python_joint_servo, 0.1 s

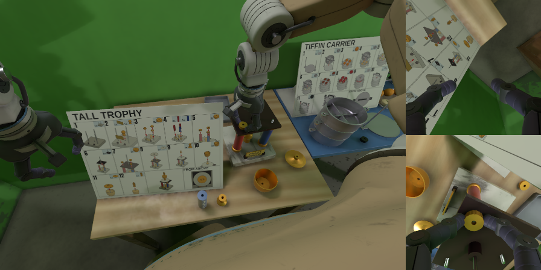R joints 114 42 -121 119 -73 4 154, 345 -321 178, 2 -9 -100, 98 17 0, 20, tips 0 -18 146, 0 19 147. L joints 126 8 -114 107 -70 17 125, 395 139 270, 19 10 -98, -50 87 -1, 45, tips 0 31 146, 0 -30 146. Torso joints 513. Base. Camera 85 -36 622, 52 -28 -81, -48 -88 0
right.servo_j([1.982, 0.739, -2.110, 2.085, -1.281, 0.076, 2.679])
right.gripper.move(0.020)
right.move_thumb(0.000, -0.018, 0.146)
right.move_index(0.000, 0.019, 0.147)
left.servo_j([2.191, 0.142, -1.986, 1.863, -1.223, 0.303, 2.187])
left.gripper.move(0.045)
left.move_thumb(0.000, 0.031, 0.146)
left.move_index(0.000, -0.030, 0.146)
torso.move(0.513)
base.move(0.000, 0.000, 0.000)

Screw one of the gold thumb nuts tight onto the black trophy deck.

right.servo_j([1.983, 0.747, -2.108, 2.084, -1.277, 0.077, 2.675])
right.gripper.move(0.005)
right.move_thumb(0.000, -0.008, 0.142)
right.move_index(0.000, 0.004, 0.141)
left.move_index(0.000, -0.031, 0.147)
